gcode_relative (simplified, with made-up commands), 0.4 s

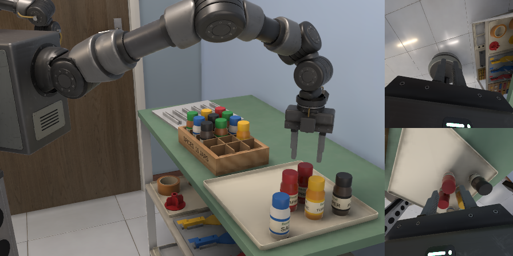R 226 -791 913, 0 0 -100, -2 -100 0, 50. L 526 168 931, 0 0 -100, 19 -98 0, 16. Base. Camera -789 -868 1375, 87 32 -36, 34 -94 -2

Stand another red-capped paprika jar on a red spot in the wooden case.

T1 G91 G1 X-0.3 Y0.4 Z-17.6
